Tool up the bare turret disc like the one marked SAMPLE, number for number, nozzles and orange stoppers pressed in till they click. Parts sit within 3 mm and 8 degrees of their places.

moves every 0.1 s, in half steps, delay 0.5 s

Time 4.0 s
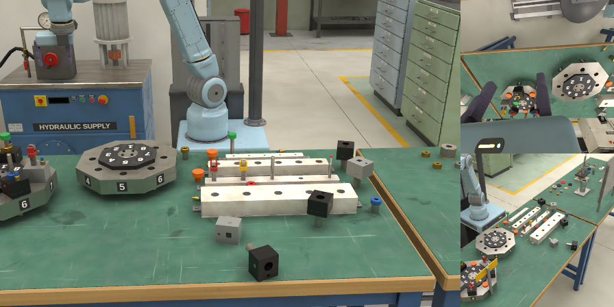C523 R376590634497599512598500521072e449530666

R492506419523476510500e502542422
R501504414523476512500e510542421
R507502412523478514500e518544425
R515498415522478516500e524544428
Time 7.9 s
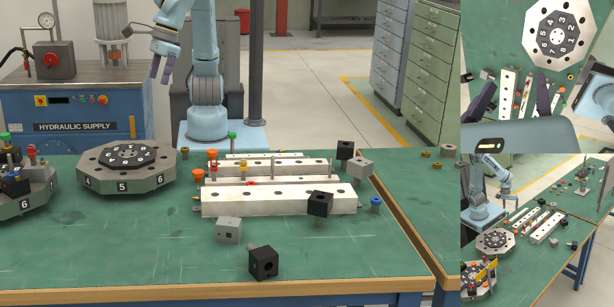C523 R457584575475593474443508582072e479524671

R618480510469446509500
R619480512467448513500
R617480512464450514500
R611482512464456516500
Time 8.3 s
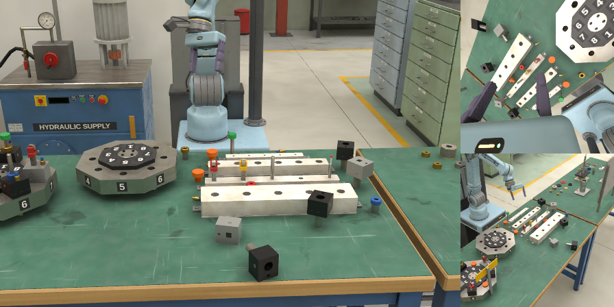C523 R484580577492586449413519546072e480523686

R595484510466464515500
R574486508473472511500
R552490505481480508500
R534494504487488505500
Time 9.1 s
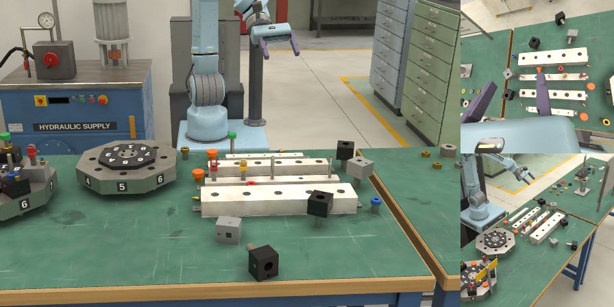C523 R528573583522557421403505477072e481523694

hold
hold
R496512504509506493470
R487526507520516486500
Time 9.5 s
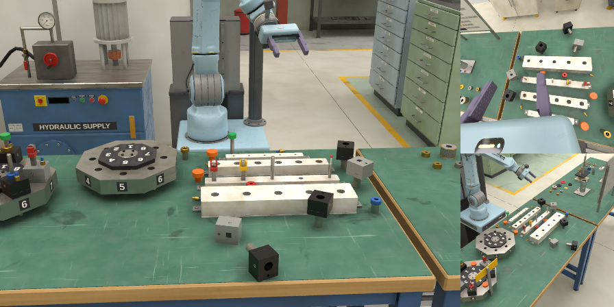C523 R533572583526552419405501470072e483523695

R479540512530528479500
R474550517539536472500
R470560521545544469500
R467564523547550471500
R467566523547556473500
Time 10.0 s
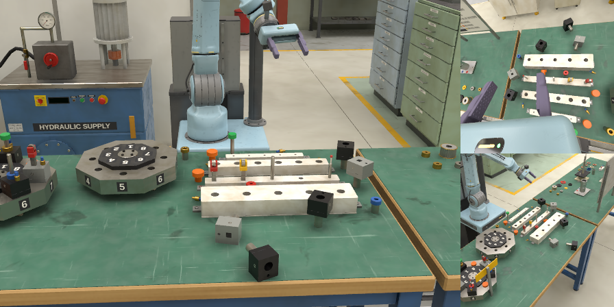C523 R532574584524556421403508476064e482523694

R465566525545560476500
R465566525542564480500
R465562525542564484500
R467562525539566488500
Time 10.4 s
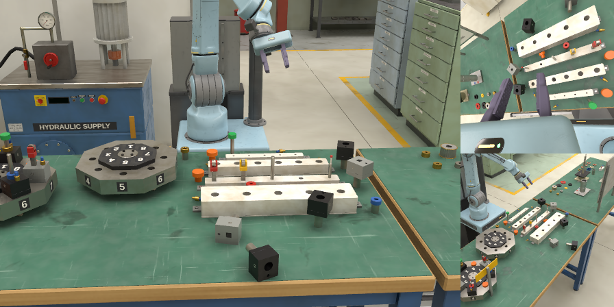C523 R526587588516575436406531514042e482523690

R467564525537568492500
R465562525534570498500
R465562525534572504500
R467560525531570507500
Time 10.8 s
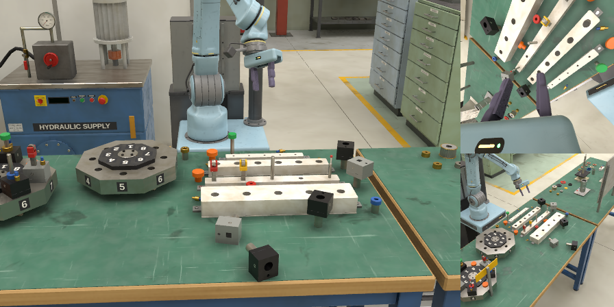C523 R519600593505590456427533559042e483523685

R467560525529570511500
R465560527528572517500
R467560525526570521500
R467558525523570527500
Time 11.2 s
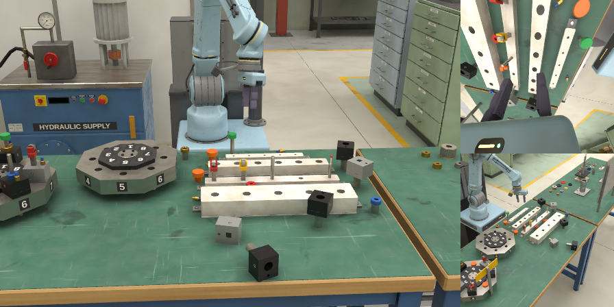C523 R511614598494598483470514594042e484524674

R467556525521566530500
R469552523519560532500
R472548519517554532500
R480536514511542527500
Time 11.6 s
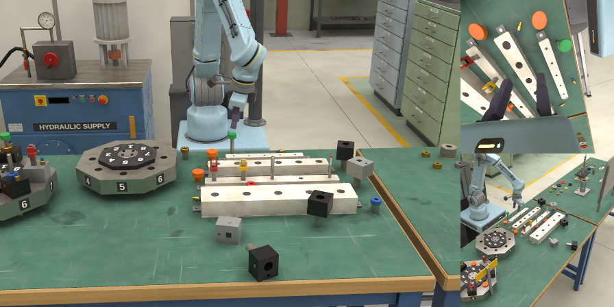C523 R504627604482598512524492597042e486527660

R487524511508528519500
R489516509507518513500
R493512505505512509500
R498506502
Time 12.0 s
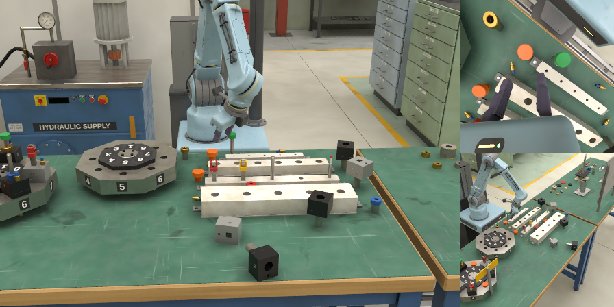C523 R497639610473588538569490572042e490533644

R500500500500500502500
hold
R500500500
hold
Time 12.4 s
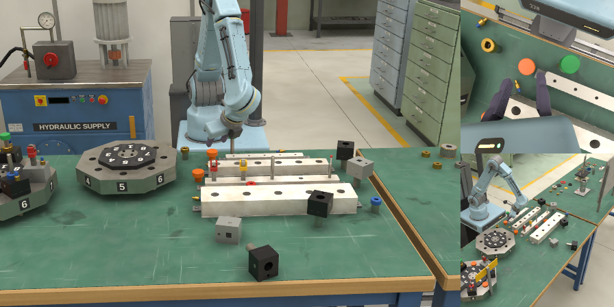C523 R494645612471582549583496556042e492538635

hold
hold
R495512506498500500500
R491524513
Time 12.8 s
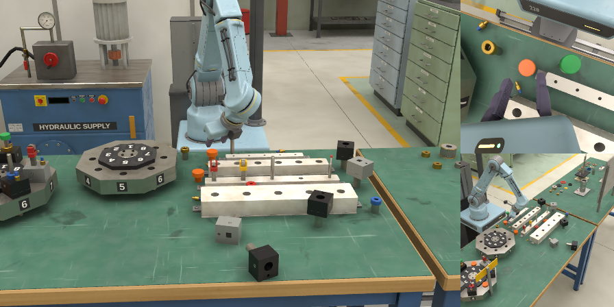C523 R494645612470581550584497555042e493538634

R490526515498502500500
R490526515
R491524513
R493520511
R491512505
R492506501
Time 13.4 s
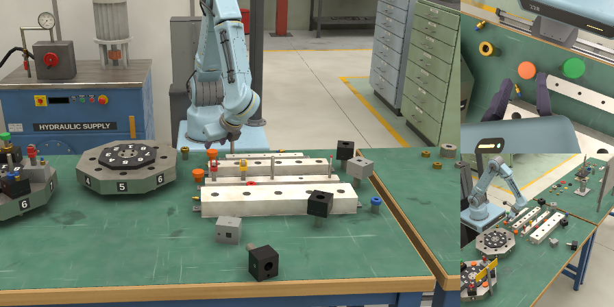C523 R493648613470582549584498555042e493539633

R494502499
hold
hold
R500500500500500500479
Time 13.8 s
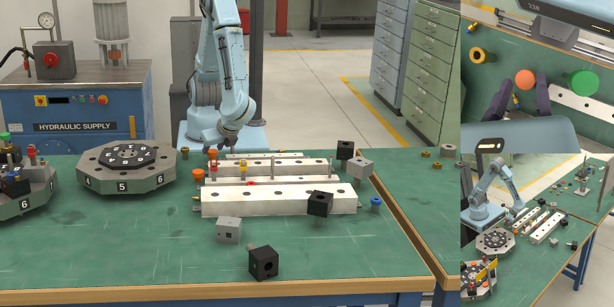C523 R491653616470582549584498554042e493540631

hold
hold
hold
hold
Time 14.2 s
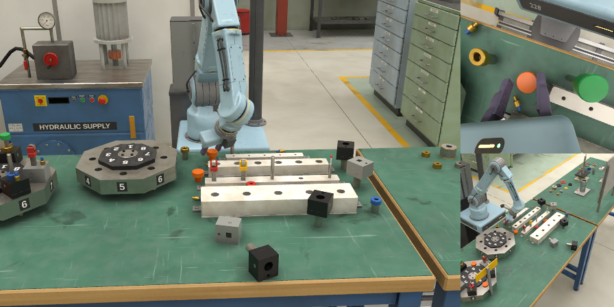C523 R490654616470582549584498554042e492540631

hold
hold
hold
R500482498
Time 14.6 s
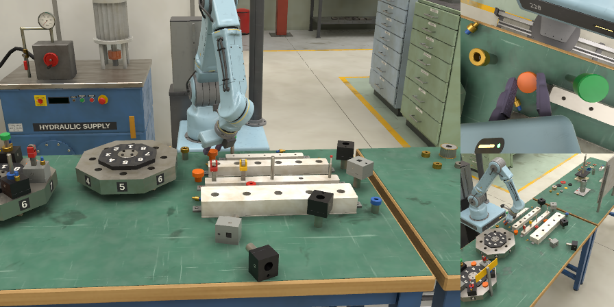C523 R490654616470582549584498554033e492540631

R496464496
R480452480498506500500
R462448460498514500500
R444448442498520500500
R431454428498524500500
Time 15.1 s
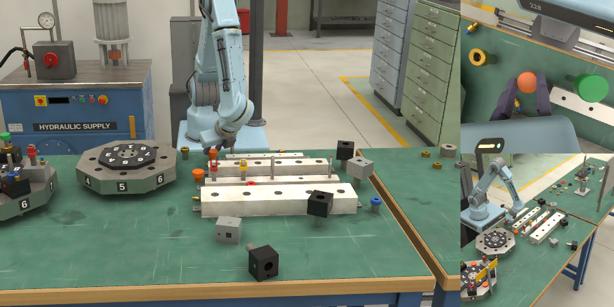C523 R490653616470582549584498554032e492540631

R426460420498528500500
R426464420498528500500
R422472420500526500500
R420480415500528498500
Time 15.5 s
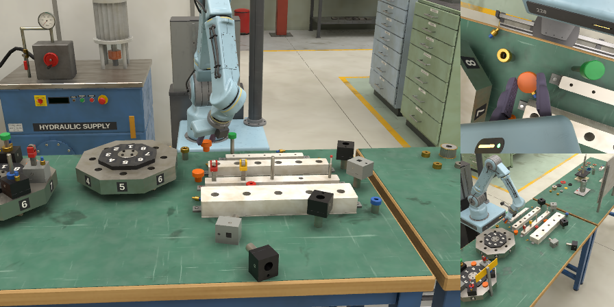C523 R484642610474583550588499548032e489537636

R420486415500528500500
R420486417500528500500
R422488418500528500500
R424490418502528500500
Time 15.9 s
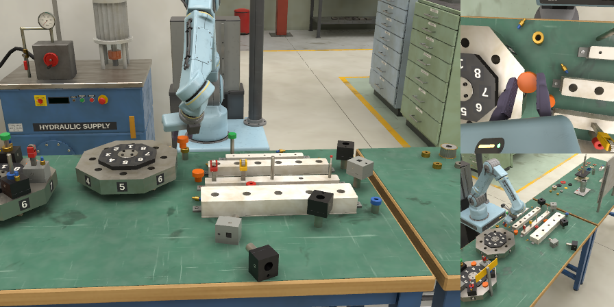C523 R467633593485584553596499529032e481539631

R431494425502526500500
R439500433502522500500
R458516455502514500500
R480532478502508500500
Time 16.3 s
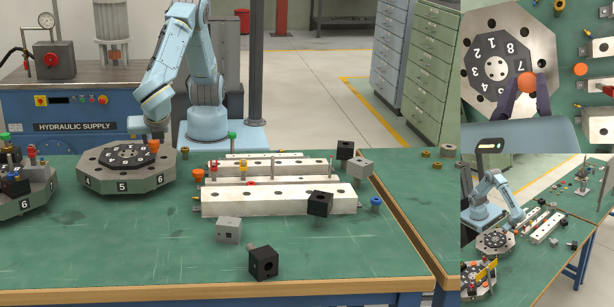C523 R447630572498583555600499505032e469552616

R495532493
R498526498
R500514500
hold
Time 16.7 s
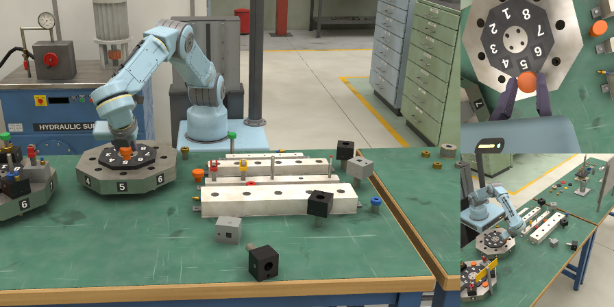C523 R434630558507582556599499489032e459569604

R500500500
hold
hold
hold
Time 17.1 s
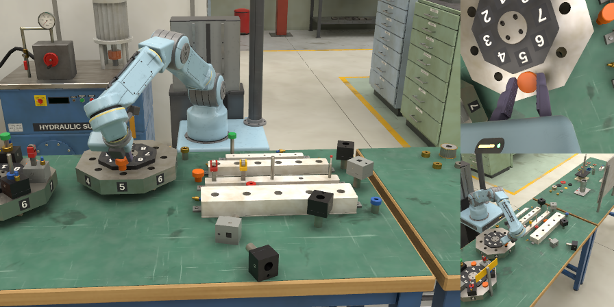C523 R433635557508582556599499488032e458572602

hold
R500504498
R502508498
R502510500
R500510500
R500510500
R500512500
R500512500
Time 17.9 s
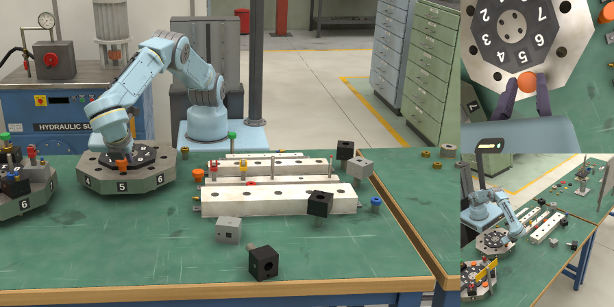C523 R433636557508582556599499488032e458572602

R500512500
R500510500
R500512500
R500512500
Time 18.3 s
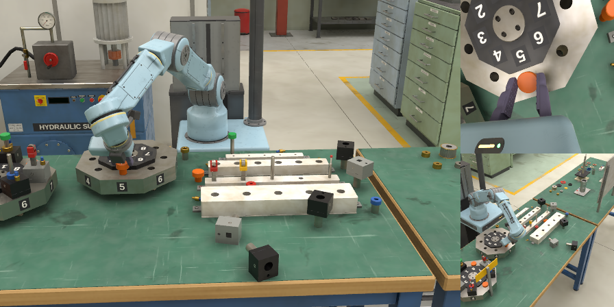C523 R434638557508582556599499488032e458573601

R500510500
R500508500
R500510500
R500512500
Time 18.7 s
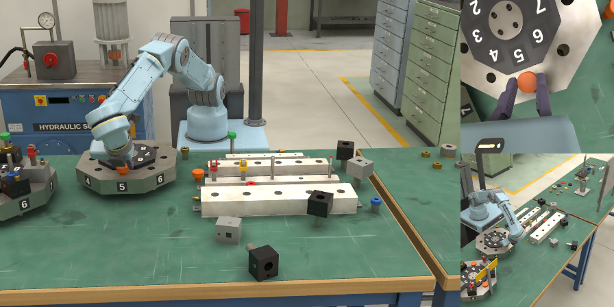C523 R434640557508582556599499488032e458573601

R500516500
R500518500
R500520500
R500522500
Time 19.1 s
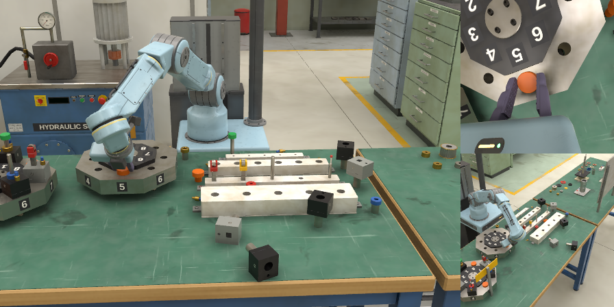C523 R434642557508582556599499488032e458574601

R500526500
R500502498500500498500
hold
hold
hold
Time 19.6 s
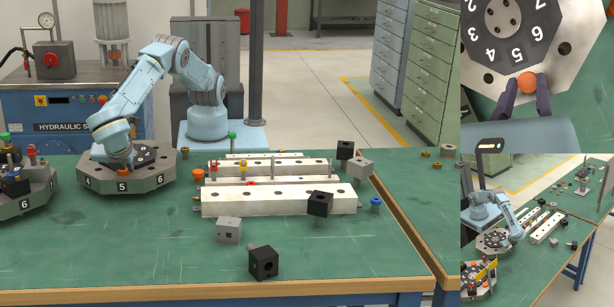C523 R434642557507582556599500487032e458574600

hold
hold
R502498500
R502496500
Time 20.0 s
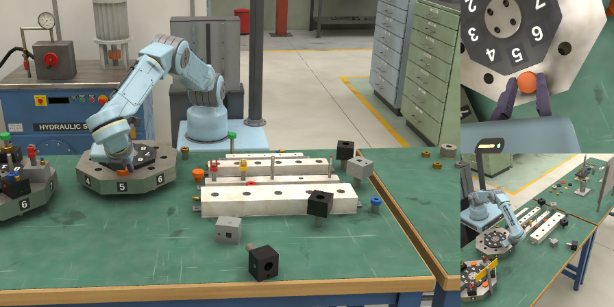C523 R434642557507582557599500487032e458575601

hold
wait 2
R500498498500498496510
R500500498
hold
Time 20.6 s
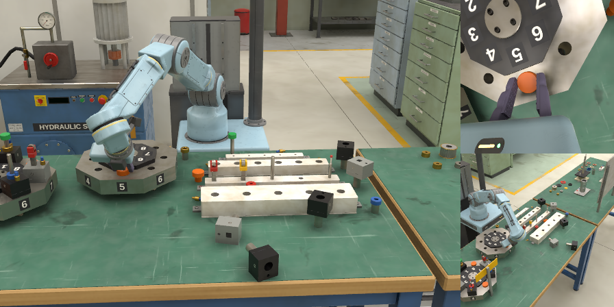C523 R434642557507582557599500487032e458574601

hold
R500500502
hold
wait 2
R502500500
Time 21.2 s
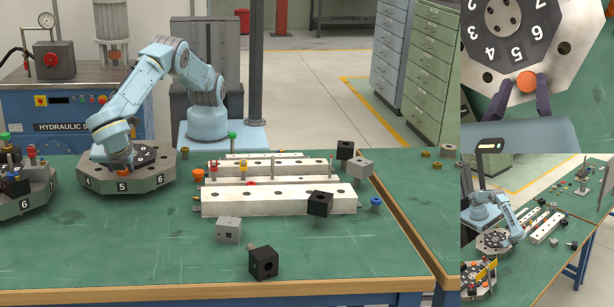C523 R434642557508582557599499488042e458575600

R506496499
R506480499
R506464499498504504500
R526456501495518514500
R552460499492534523500
R571478497489546529500e564454519
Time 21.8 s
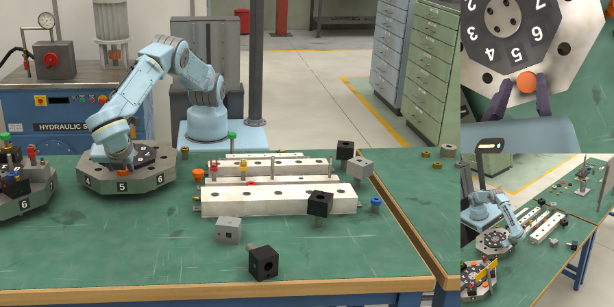C523 R434642557508582557599498488042e458575601

R579494498489554533500e574460520
R587502497487560533500e576462522
R591500497485566533500
R593500498485570533500
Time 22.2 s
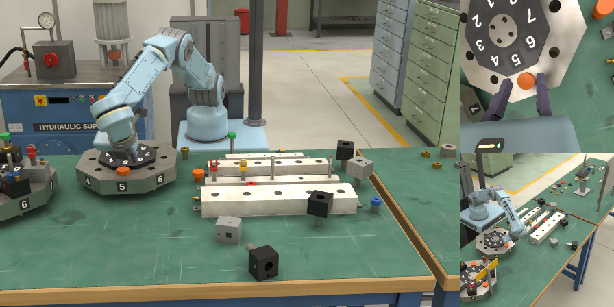C523 R440634557507585553596507475042e463567604

R595502496485572531500
R597502496483574526500
R597500496483574524500
R597500498484574520500
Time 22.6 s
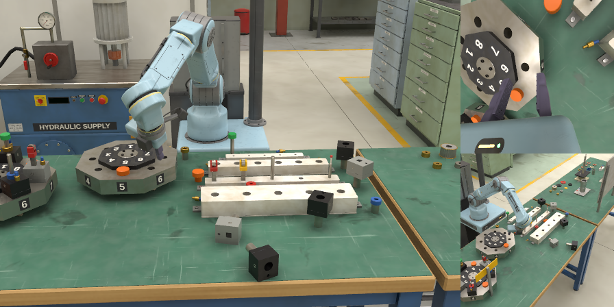C523 R459633556506591540571524434042e480559609

R595500496482576518500
R595500496482578516500
R597500496483576512500
R597500498483576508500e586510541
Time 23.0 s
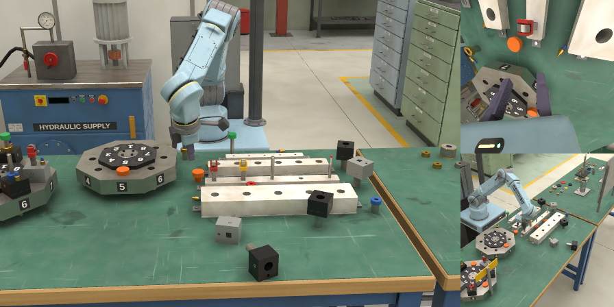C523 R478633555505596527527525407042e493554614

R597500498481578506500
R597510496479578504500
R595524496480576500500
R589538497482570496500
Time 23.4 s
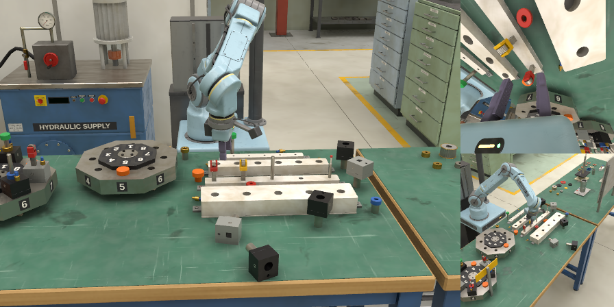C523 R502633554502599510462510408042e516552624

R583548497484564496500
R563544496486550497500
R546536499488538495500e554546520
R528524499492524495500e539538514
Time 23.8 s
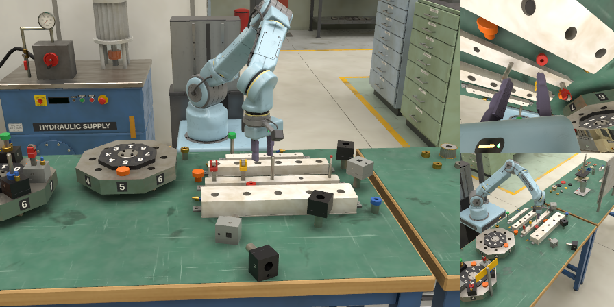C523 R523636554500600494417497445042e535558633

R520518500496516498500
R512510499498508500500
hold
R500502500500500500500
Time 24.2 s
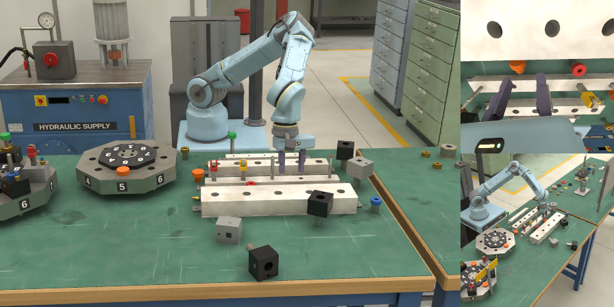C523 R537644553499599483402496482042e550569638

hold
hold
R500500500500500500496
R502496496506500499500
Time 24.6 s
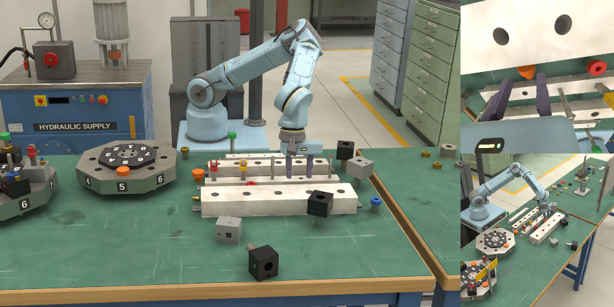C523 R541647553498598481401496489042e554573640

R503492494510500497500
R500500496510502497500
R502508498508502499500
hold
hold
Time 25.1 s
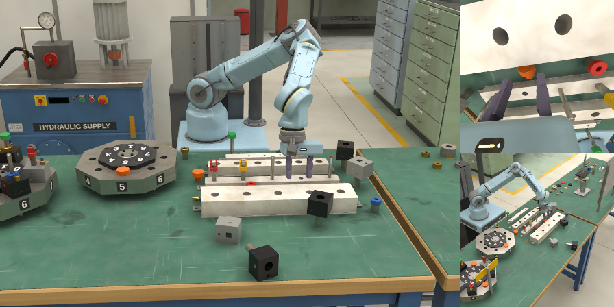C523 R540647553499598481401497490042e554573640

hold
hold
hold
R500526498
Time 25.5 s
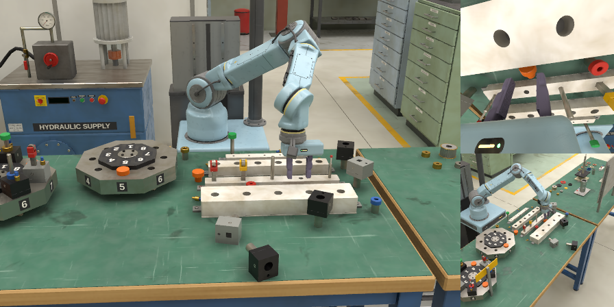C523 R541647552500599489400499490038e552573636

R501548494
R501546494
R500530496
R502516498498500500500
R504510498
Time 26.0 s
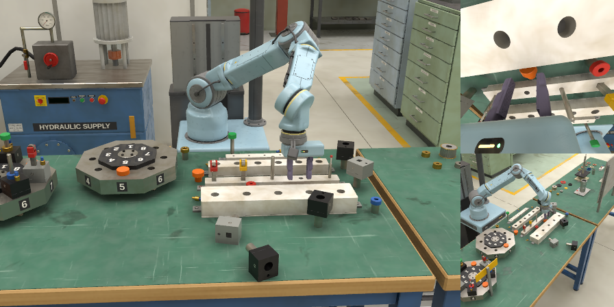C523 R541648552500599489400499490038e552575635

hold
hold
R500500500500500500483
hold
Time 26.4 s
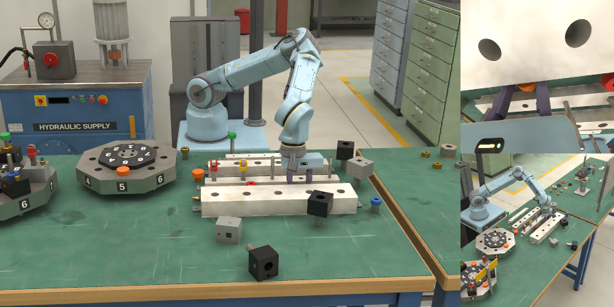C523 R541656551500599489400499490038e553578633

hold
hold
hold
hold
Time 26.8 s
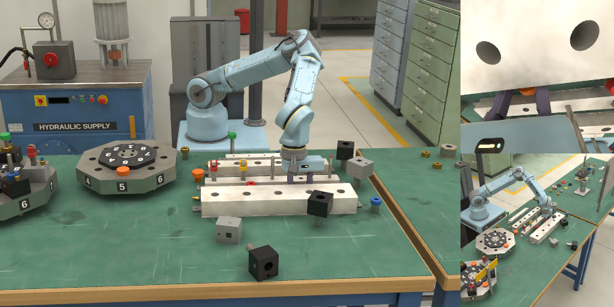C523 R542657551500599488400499491038e554579633

R500480500
R500458500
R498434502
R492418503
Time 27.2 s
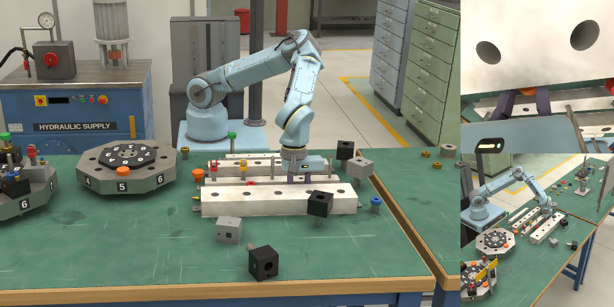C523 R542657551500599488400499491032e554579633

R463414512492496495500
R429424521485492488500
R406442530481488486500
R396462531479488486500
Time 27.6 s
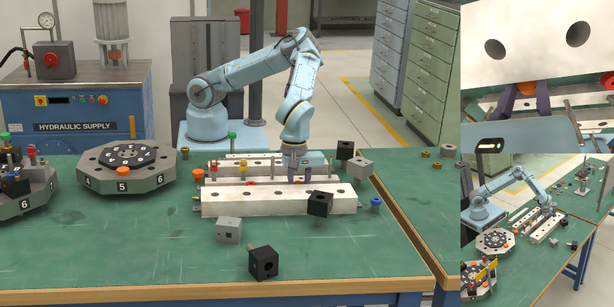C523 R542653551500599488400499491032e553577634

R392482535477488486500
R388496535475486487500
R388500535475486487500e401436508
R390500535475488487500e395446503
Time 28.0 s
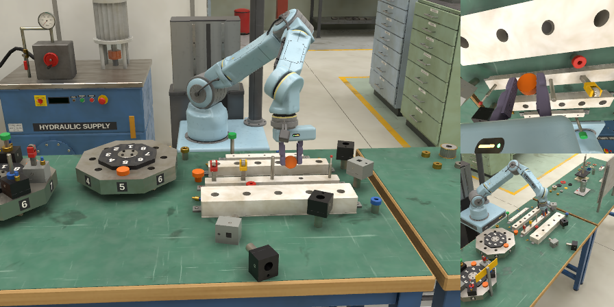C523 R531633554506598481401504486032e542558642

R390500537473488487500e392456499
R390498537473486487500
R394498533475488489500
R400498530475490491500e430496477
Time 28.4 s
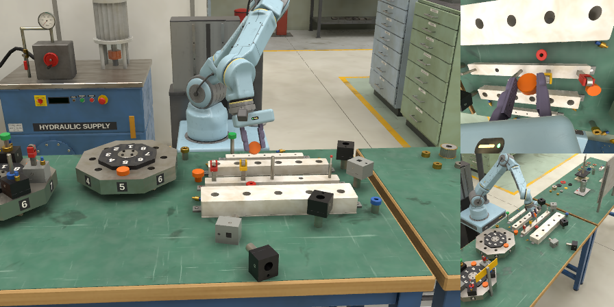C523 R510630561518593466403510476032e527544645

R407498529477490492500e439504470
R409498529477490492500e433508469
R409500529477490492500
R411500529477492494500
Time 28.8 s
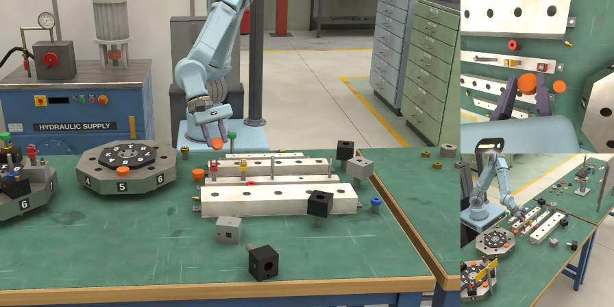C523 R482630570532581450408514463032e500534645

R409498529477492494500
R402496530475492491500e421534452
R396498531473492491500e420550437
R392500533473492493500e405556442
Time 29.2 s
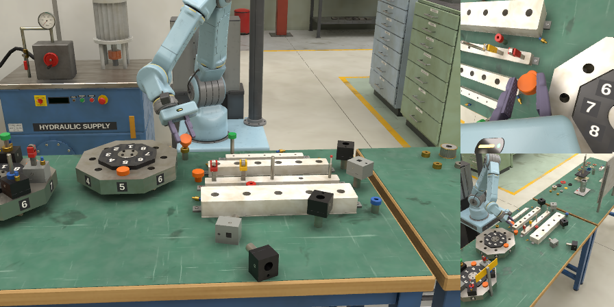C523 R462629576541568439412513455032e485535638

R388498537471492493500e392558459
R392498535473494493500e385552484
R402500530475494493500e384538514
R427508525481496494500e401528528
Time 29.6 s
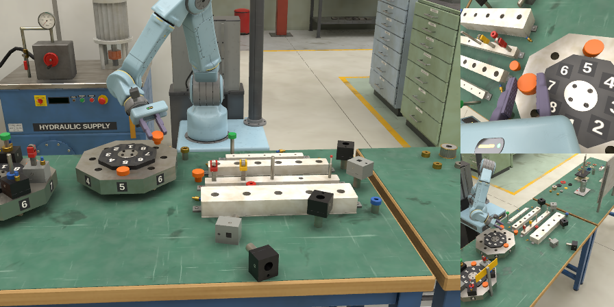C523 R444629582547555432415509448032e471539632

R454524515488498497500e429524521
R479528506494500499500
R492526503498500500500
R498518502
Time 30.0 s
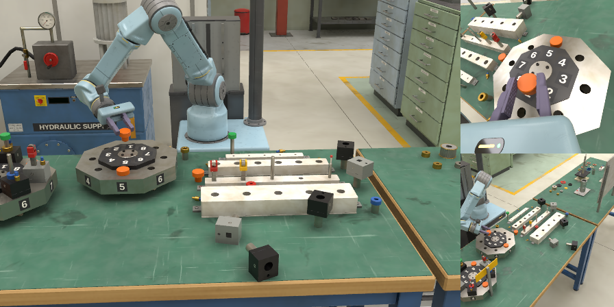C523 R417629591555535424419502442032e442552625

R500508500
hold
hold
hold
